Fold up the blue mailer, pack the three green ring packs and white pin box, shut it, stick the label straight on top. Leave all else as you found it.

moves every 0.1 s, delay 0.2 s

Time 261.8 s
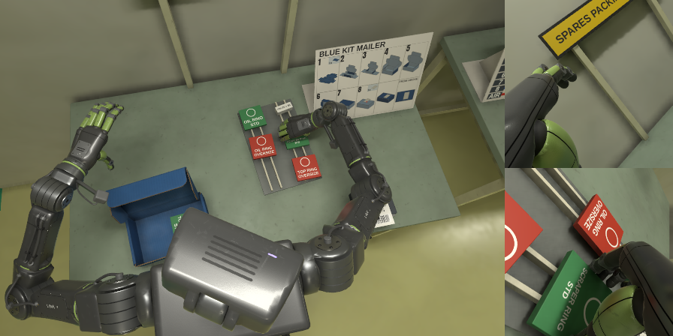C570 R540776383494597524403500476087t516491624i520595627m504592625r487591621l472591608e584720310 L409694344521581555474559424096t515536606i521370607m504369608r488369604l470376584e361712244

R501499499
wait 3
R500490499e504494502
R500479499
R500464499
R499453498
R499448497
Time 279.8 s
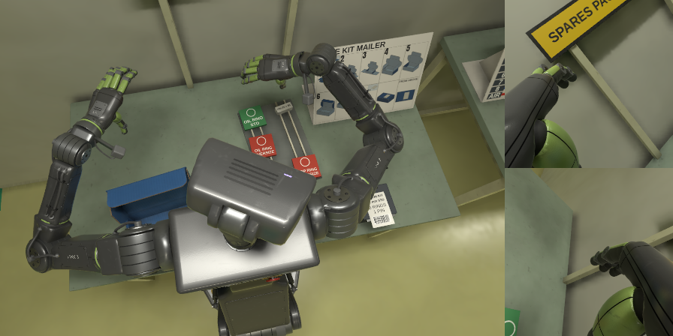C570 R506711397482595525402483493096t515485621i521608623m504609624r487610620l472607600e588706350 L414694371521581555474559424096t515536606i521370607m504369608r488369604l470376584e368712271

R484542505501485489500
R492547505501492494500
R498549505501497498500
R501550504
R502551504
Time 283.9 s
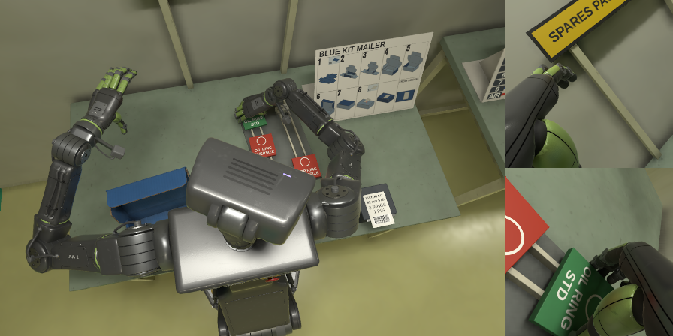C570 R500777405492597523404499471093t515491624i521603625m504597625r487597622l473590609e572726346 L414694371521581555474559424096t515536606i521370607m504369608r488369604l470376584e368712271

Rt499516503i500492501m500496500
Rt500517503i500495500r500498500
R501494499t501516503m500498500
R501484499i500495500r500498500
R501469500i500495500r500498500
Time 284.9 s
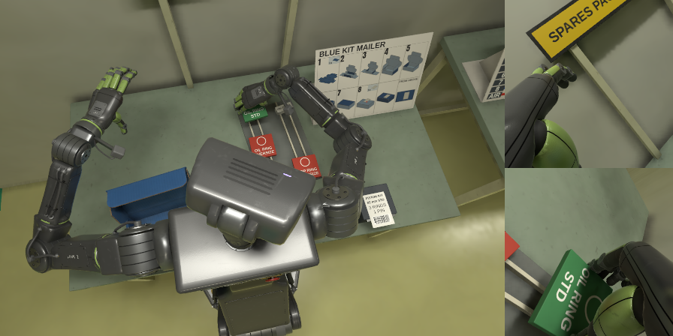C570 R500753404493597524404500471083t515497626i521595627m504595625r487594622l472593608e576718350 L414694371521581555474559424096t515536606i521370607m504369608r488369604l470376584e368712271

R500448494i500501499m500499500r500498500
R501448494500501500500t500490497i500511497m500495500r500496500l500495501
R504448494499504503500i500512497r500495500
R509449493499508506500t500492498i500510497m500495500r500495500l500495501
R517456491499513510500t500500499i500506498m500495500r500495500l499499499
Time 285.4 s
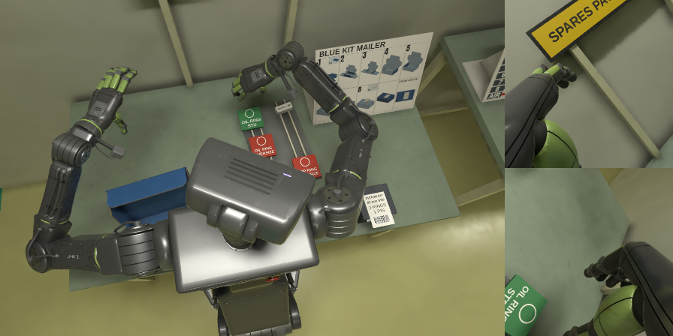C570 R500725401492597523404498473076t515501625i521594628m504590625r487589622l473587610e578708355 L414694371521581555474559424096t515536606i521370607m504369608r488369604l470376584e368712271

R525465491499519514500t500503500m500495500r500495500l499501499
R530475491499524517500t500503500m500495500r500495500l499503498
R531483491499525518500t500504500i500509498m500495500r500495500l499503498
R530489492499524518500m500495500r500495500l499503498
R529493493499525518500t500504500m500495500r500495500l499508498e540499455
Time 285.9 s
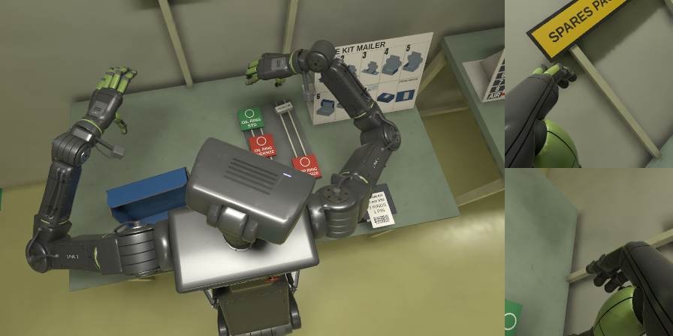C570 R512708397477593528404473509072t515502625i521597627m504583625r487581622l473582611e596708343 L415694371521581555474559424096t515536606i521370607m504369608r488369604l470376584e368712271

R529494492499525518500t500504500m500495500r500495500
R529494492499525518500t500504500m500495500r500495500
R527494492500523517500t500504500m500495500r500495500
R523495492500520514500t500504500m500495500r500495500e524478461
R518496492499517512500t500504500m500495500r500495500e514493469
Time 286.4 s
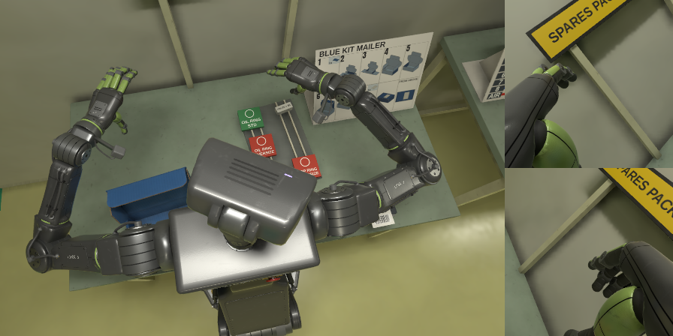C570 R527705394463583541432445549065t515508625i521602625m504575625r487573622l472590609e616703317 L415694371521581555474559424096t515536606i521370607m504369608r488369604l470376584e368712271

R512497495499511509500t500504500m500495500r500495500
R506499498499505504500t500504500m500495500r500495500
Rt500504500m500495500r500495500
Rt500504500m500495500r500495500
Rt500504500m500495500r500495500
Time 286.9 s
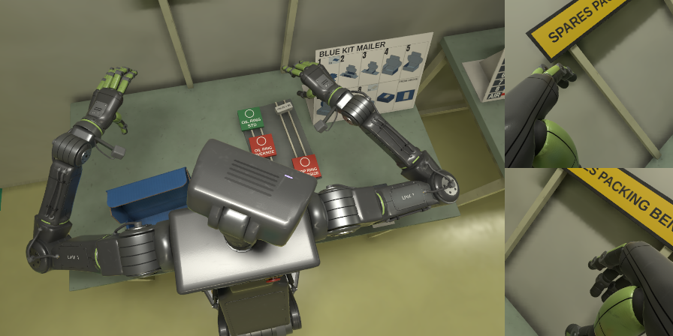C570 R532703392460579547449438560055t515514625i521602625m504567625r488565622l472590609e620702308 L415694371521581555474559423096t515536606i521370607m504369608r488369604l470376584e368712271

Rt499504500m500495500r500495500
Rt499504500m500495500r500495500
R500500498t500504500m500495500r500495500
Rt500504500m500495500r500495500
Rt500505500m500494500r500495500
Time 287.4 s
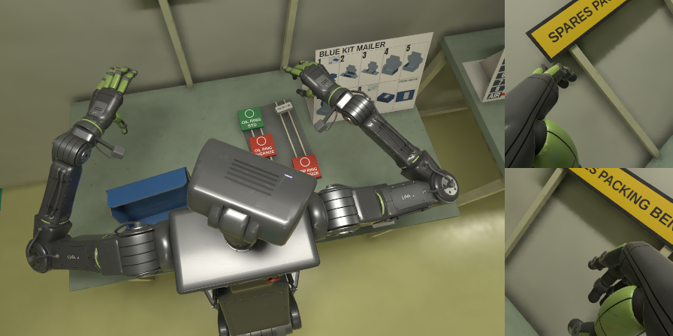C570 R532704392460579547449439560045t515520625i521602625m504559626r488557622l472590609e619702308 L415694371521581555474559424096t515536606i521370607m504369608r488369604l470376584e368712271

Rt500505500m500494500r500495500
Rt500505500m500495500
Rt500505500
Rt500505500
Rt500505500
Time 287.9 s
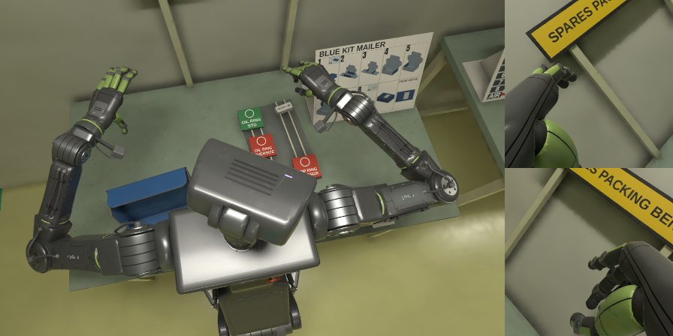C570 R532704392460579547449439560034t515527625i521602625m504551626r488551622l472590609e619702308 L415694371521581555474559424096t515536606i521370607m504369608r488369604l470376584e368712271

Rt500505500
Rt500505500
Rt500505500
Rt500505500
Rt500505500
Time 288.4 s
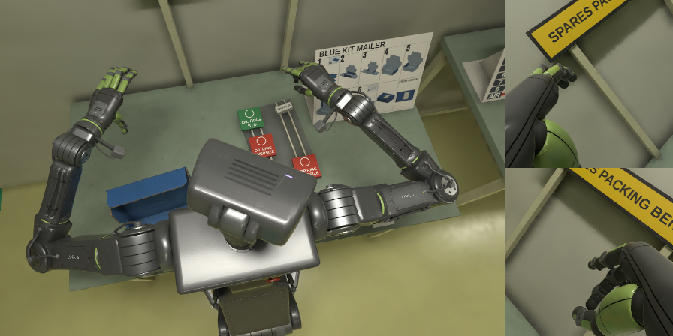C570 R532704392460579547449439560026t515535625i521602625m504550626r488551622l472590609e619702308 L415694371521581555474559424096t515536606i521370607m504369608r488369604l470376584e368712271

Rt500505500
R498499499500499499500t500492500i501483502m500513500r499513500l500490501
R491500501499493496500t500474500i500482500m500532501r499534500l501494501e500489513
R485502503497487492500t500463501i500498499m500537501r497541500l500510496e493496525
R481502504496484490500t500458498i500519497m500544498r501537499l500520493e483514533
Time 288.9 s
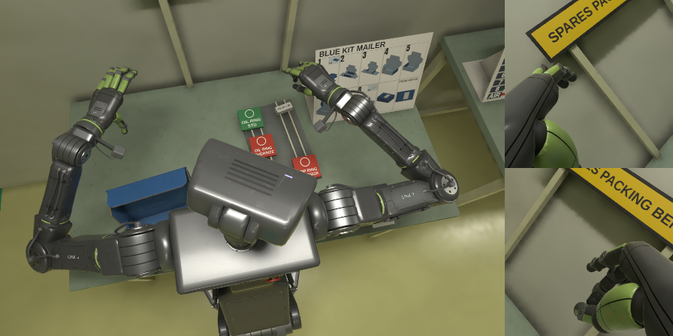C570 R530704392460580544445441558031t515530625i521587627m504565626r487566622l472583610e619700310 L415694371521581555474559424096t515536606i521370607m504369608r488369604l470376584e368712271

R475503505496480488500t500469495i500524495m500528497r502524498l501519492e471524544
R470504505495477485500t500478493i500515495m500517496r502517496l501511494e464519552
R467504504495475484500i500507497m500509497r500512497l500506496
R468503504495475484500i500506497r500507498l499504497
R469505503495475484500
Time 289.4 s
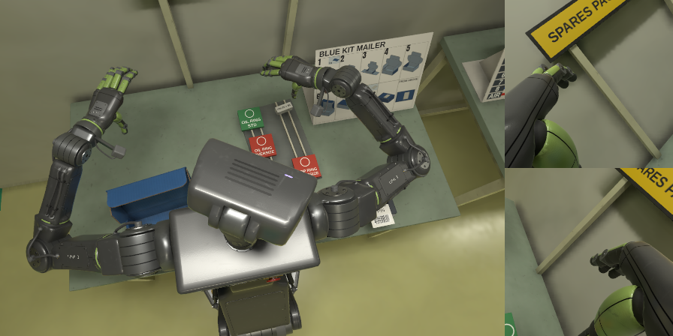C570 R517707394469592523414462535096t515482620i521609623m504609623r488610619l473606601e604708335 L415694371521581555474559423096t515536606i521370607m504369608r488369604l470376584e368712271

R468508503495475484500l499506496
R469515505495475485500
R470523506495476485500t500501500l499504497
R476534506496481488500t500501500l500500499
R484543505498487491500l500499501
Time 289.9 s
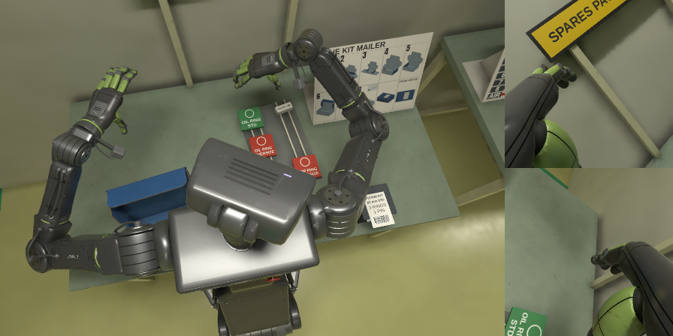C570 R501715397492600503401492491096t515481620i521610622m504612622r488613619l472611598e578704357 L414694371521581555474559423096t515536606i521370607m504369608r488369604l470376584e368712271

R493548504499493495500
R499549504
R502551505501500500500
R501550505
R501549504
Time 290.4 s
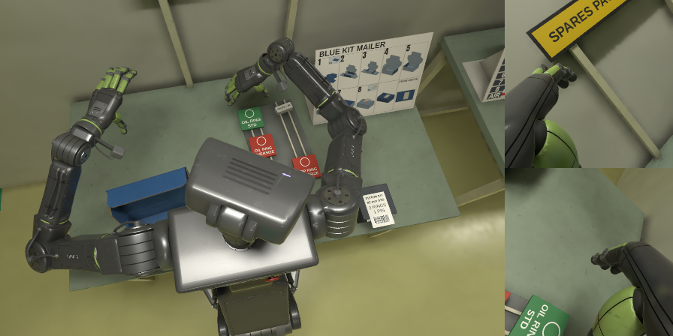C570 R497741400500600500402500479096t515482620i521610622m504612622r488613619l472610598e569711357 L414694371521581555474559424096t515536606i521370607m504369608r488369604l470376584e368712271

R501547503
R501529502
hold
hold
R502498499
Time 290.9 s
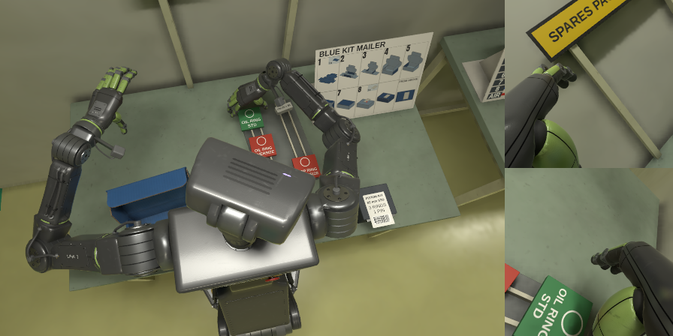C570 R496760402500600500402500479096t515482620i521610622m504612622r488613619l472610598e567718353 L414694371521581555474559424096t515536606i521370607m504369608r488369604l470376584e368712271

hold
hold
R501498500
hold
hold
hold
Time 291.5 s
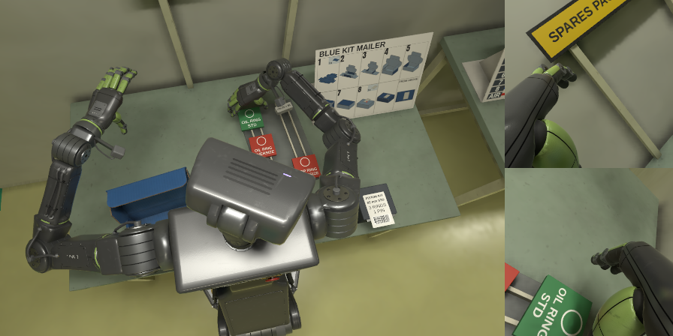C570 R497759402500600500402500479096t515482620i521610622m504612622r488613619l472610598e567718353 L414694371521581555474559424096t515536606i521370607m504369608r488369604l470376584e368712271

R503513502
R505528504
R505535502
R504533501
R502525500
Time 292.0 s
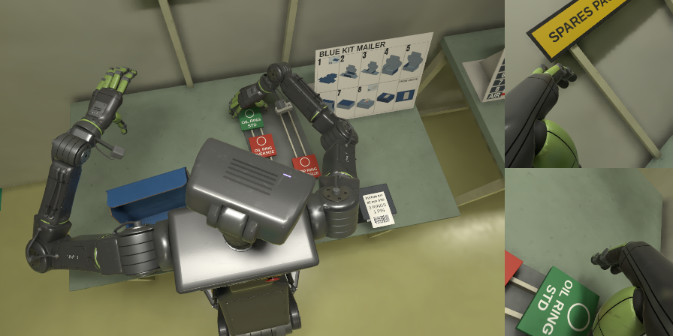C570 R498769404500600500402500479096t515482620i521610622m504612622r488613619l472610598e565721352 L414694371521581555474559424096t515536606i521370607m504369608r488369604l470376584e368712271

R501517499
R501507499
R501502498
hold
R501499499
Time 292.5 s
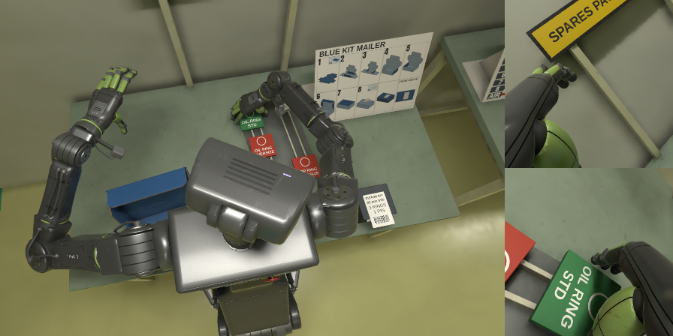C570 R498777404499600500402500479096t515482620i521610622m504612622r488613619l472610598e563723351 L414694371521581555474559424096t515536606i521370607m504369608r488369604l470376584e368712271

Rt500503502i500491503m500494503r500494503l500492505
Rt500504503
Rm500494502r500494502
Rt500505502i501504499m500494501r500495501l500499501
Rt500506502m500495500r500494500
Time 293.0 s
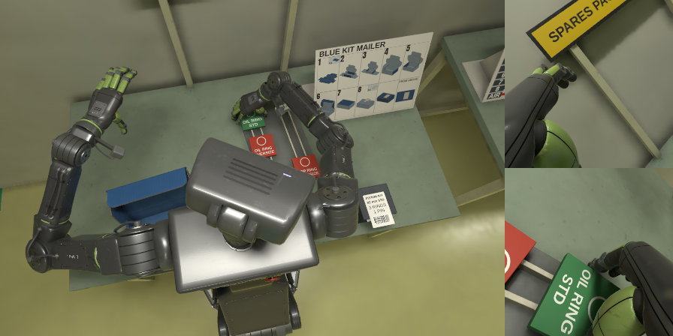C570 R498778404499600500402500479096t515485622i520598626m504607625r488608621l472603603e563723351 L414694371521581555474559424096t515536606i521370607m504369608r488369604l470376584e368712271

Rt500501500m500495500r500495500
Rm500495500r500495500l501497502
Rm500495500r500495500
Rm500495500r500495500l500497502
Rm500495500r500495500l500498501
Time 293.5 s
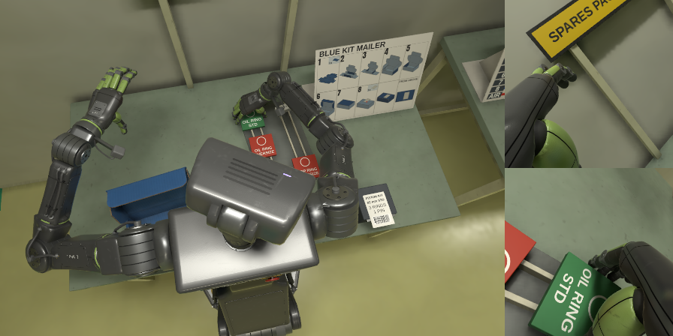C570 R498778404499600500402500479096t515488623i521604625m504598625r488598622l472600605e563723351 L414694371521581555474559424096t515536606i521370607m504369608r488369604l470376584e368712271

Rm500495500r500495500l500497501
Rm500495500r500495500l500495502
Rm500495500r500495500l500495502
Rm500495500r500495500l500494502
Rt500512503i500498501m501500500r500502500l499503499
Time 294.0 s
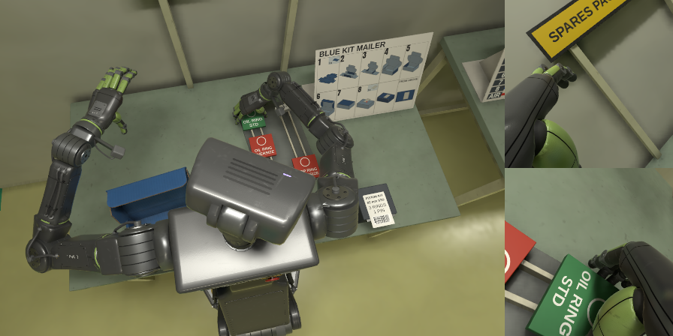C570 R498778404499600500402500479096t515486622i521604625m504591625r488591621l473591609e563723351 L414694371521581555474559424096t515536606i521370607m504369608r488369604l470376584e368712271

Rt500519504i500495501m501500500r500504500
Rt500523504i499493502m500498500r500503500
Rt499517503m500492500r500496500
Rt498514502i500497501m500489500
hold
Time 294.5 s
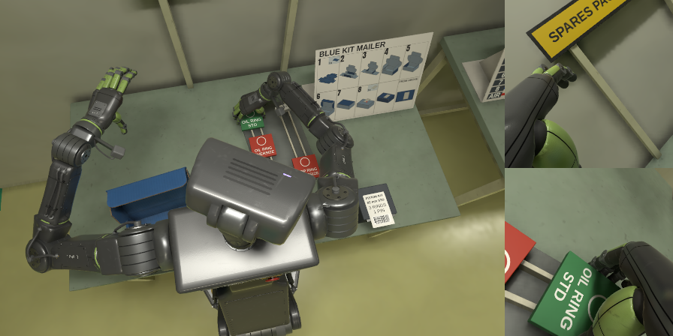C570 R498777404499600500402500479087t516495625i521599626m504595625r488595621l472594608e563723351 L414694371521581555474559424096t515536606i521370607m504369608r488369604l470376584e368712271

hold
Rt497514502r501494501
hold
R501500499
Rr500496500
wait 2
R501494499
R501488499
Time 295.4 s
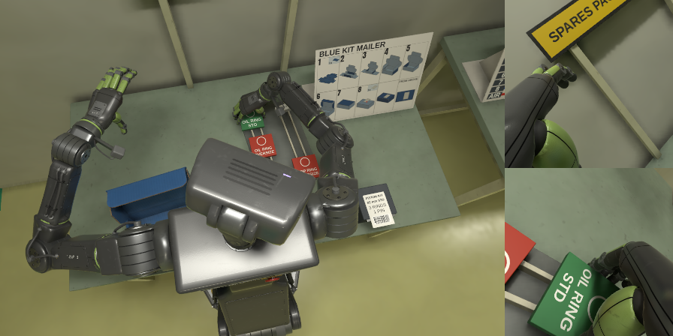C570 R498777404499600500402499479087t516494624i521598627m504594626r487594622l472594608e563723351 L414694371521581555474559424096t515536606i521370607m504369608r488369604l470376584e368712271

R501484500e504492504
R501481500
R501468500
R500455498
R500448497
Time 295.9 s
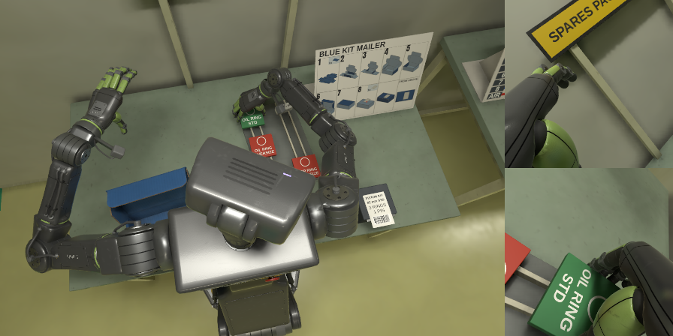C570 R498770404500600500402500479087t515494624i521598627m504594626r487594622l472594608e566720352 L414694371521581555474559424096t515536606i521370607m504369608r488369604l470376584e368712271

R501448496t497514502r501495500
R501448495
R501448494499501500500
R500447494
R502448494500501501500e504478509
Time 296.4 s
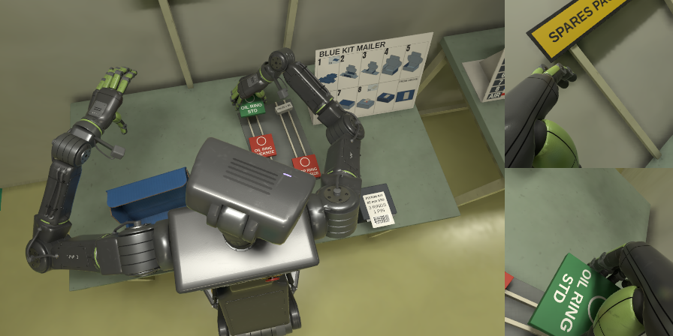C570 R498743402500600501402500479087t515494624i521598627m504594626r488594621l472594608e570711357 L414694371521581555474559424096t515536606i521370607m504369608r488369604l470376584e368712271

R507449493501505503500t499513502r500494501
R513452492502510506500
R521459491503516511500
R529468491505522515500
R533479491505525517500r501496500
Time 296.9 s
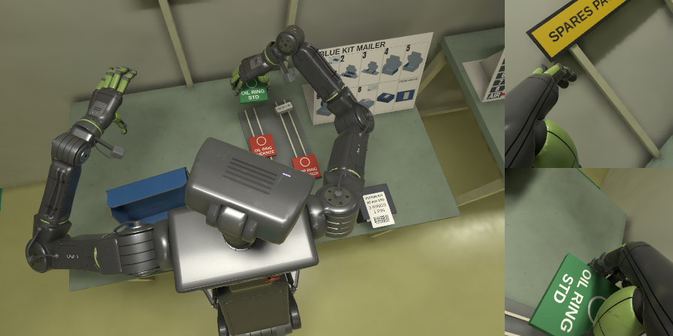C570 R501716398494600503401494490087t515493624i521598627m504594626r487593622l472594608e579704356 L414694371521581555474559424096t515536606i521370607m504369608r488369604l470376584e368712271

R533486492505525517500
R532491493505525516500
R531493493505525516500
R531494492506524516500
R531494492506524515500e540483445
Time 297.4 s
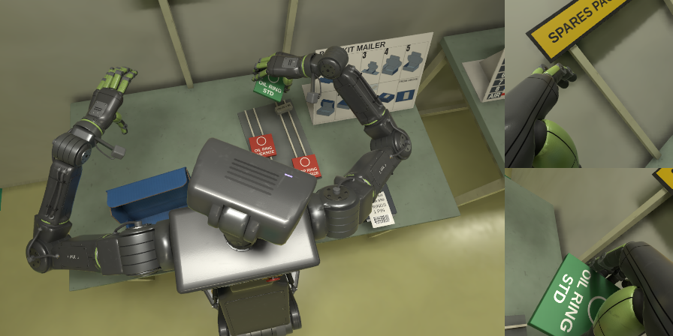C570 R517707395470593522413464533087t515493624i521598627m504593626r488594622l472594608e605707333 L415694371521581555474559424096t515536606i521370607m504369608r488369604l470376584e368712271

R526495493505521513500e532473454
R520496493504517511500e524472463
R515497493503514510500e511493472
R510497495502509507500e503509481
R505499498
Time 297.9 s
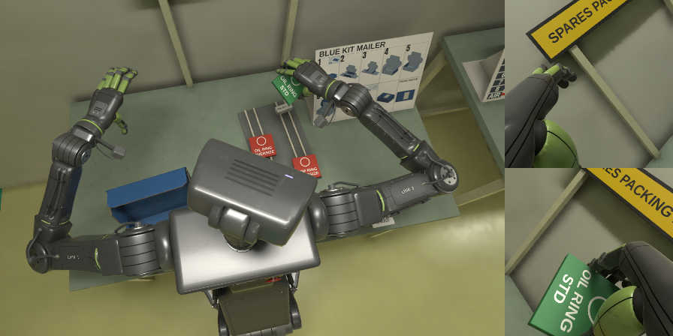C570 R530704392461581544443441557087t515493624i521598627m504593626r488593622l472594608e620698310 L415694371521581555474559424096t515536606i521370607m504369608r488369604l470376584e368712271

hold
hold
hold
Rt500513502i500498500r500495500 B497502501
B490506502
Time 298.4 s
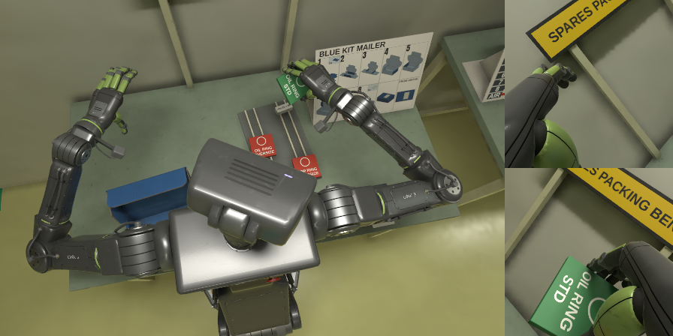C570 R532704392460579547449438560087t515493624i521597627m504593626r488593622l472594608e620700308 L415694371521581555474559423096t515536606i521370607m504369608r488369604l470376584e368712271

B481511504
B473515505
B465519507
B458523508
B452527510
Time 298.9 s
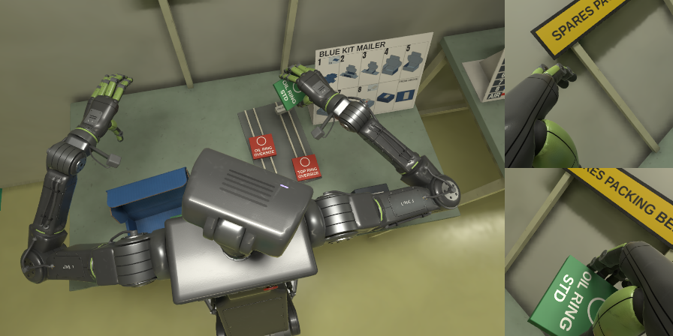C570 R527704383459579546448438559086t516494624i521596627m504593626r488592622l472594608e616700297 L410694360520581555475559423096t515536606i521370607m504369608r488369604l470376584e364712256

B447529511
B443531511
B442532511
B441533512
B440533512
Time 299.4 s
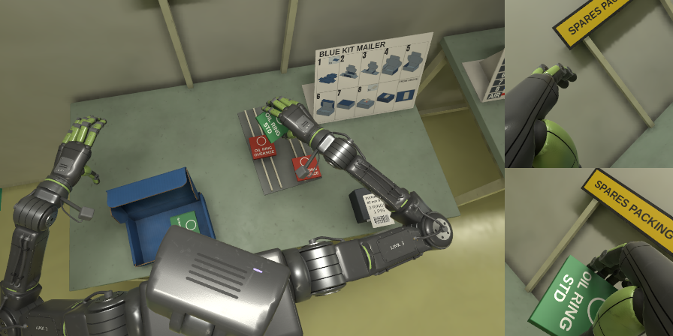C570 R513704353457579545446438557086t516494624i521596627m504593626r488592622l472594608e604700270 L397694326518581556478559422096t515536606i521370607m504369608r488369604l470376584e354712220

Rt498513502 B442532512
B444531511
B448529511
B453526509
B459522508
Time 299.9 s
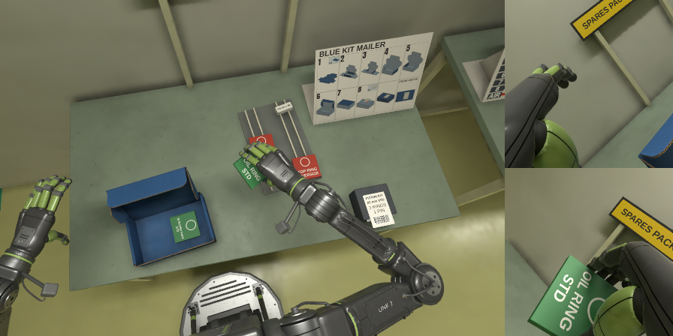C570 R498704320456579543443438554086t516494624i521596627m504593626r488592622l472594608e593700242 L383694287515581557482559421096t515536606i521370607m504369608r488369604l470376584e346712180

B465519507
B474515506
B482511504
B491505502
hold
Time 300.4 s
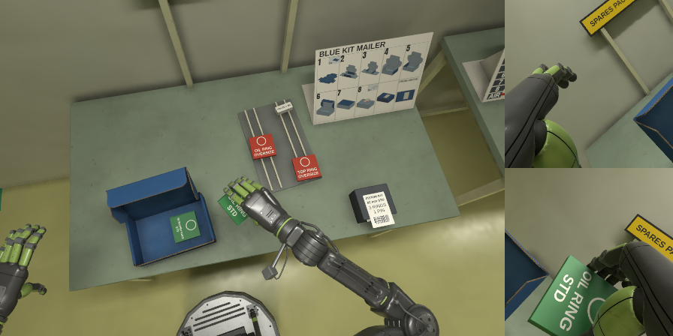C570 R490703298454578542442438553086t516494624i521596627m504593626r488592622l472594608e588700225 L376694263514580558484559421096t515536606i521370607m504369608r488369604l470376584e342712158

hold
hold
hold
hold
hold
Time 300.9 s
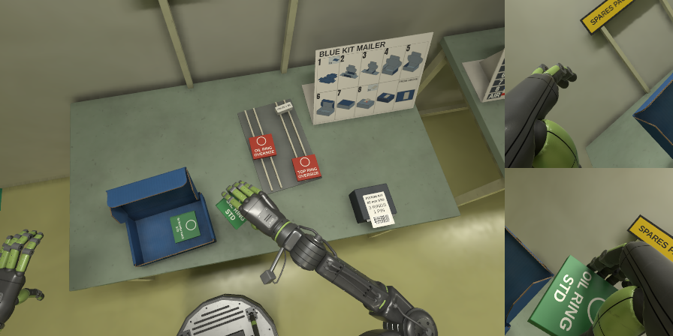C570 R490704298454579541442438553086t516494624i521596627m504593626r488592622l472594608e588700225 L376694263514581557484559421096t515536606i521370607m504369608r488369604l470376584e342712157

Rt497514502i500500501r500495501
hold
hold
Rr500497500
R491507496499503500500
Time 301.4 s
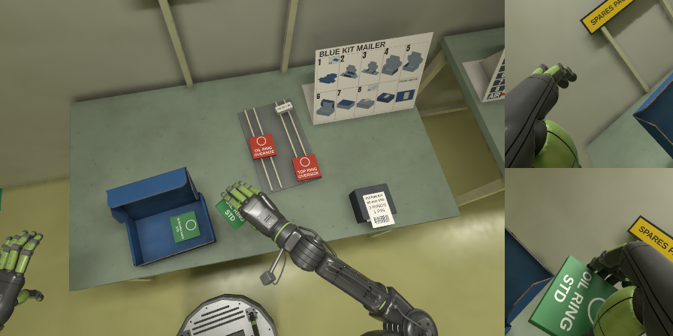C570 R490704298454579542442438553086t515494624i521597627m504593626r488593622l472594608e588700225 L376694262514581557484559421096t515536606i521370607m504369608r488369604l470376584e342712157

R474520491498508499500
R461527489498512498500
R456529489499513498500
R455530488498514499500
R456531487498514499500
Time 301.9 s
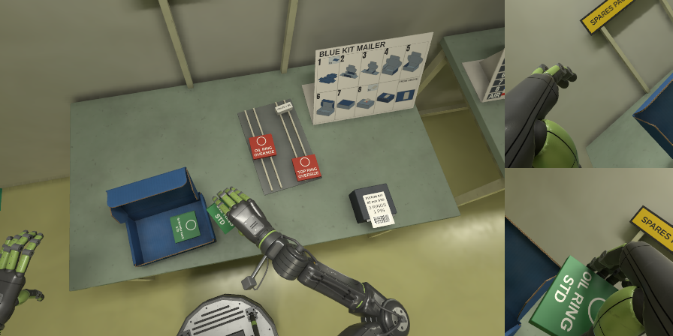C570 R479713295461581545448441562086t515494624i521597627m504593626r488593622l472594608e570725231 L376694262514581557484559421096t515536606i521370607m504369608r488369604l470376584e342712157

R458530487498514498500
R459530487498514498500
R458530488498513498500
R458531489498513498500e443519483
R464532496496511497500e460506499
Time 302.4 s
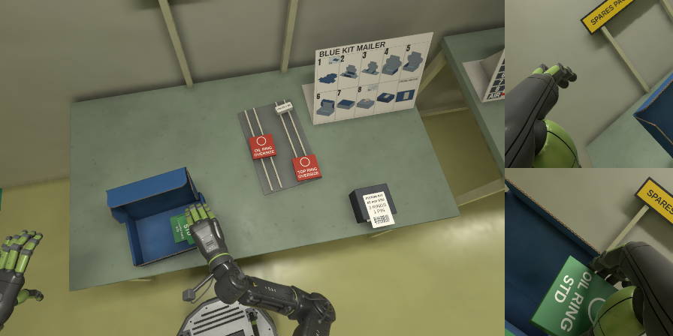C570 R455731289476584549465445576086t515494624i521597627m504593626r488593622l472594608e533749226 L375694262514581557484559421096t515536606i521370607m504369608r488369604l470376584e342712157

R479535511490505496500e479497514
R490538523485501495500t500514502e488493519
R495538525483500495500e493488526
R496534521482500494500e493486527
R497530515482500494500e492486526
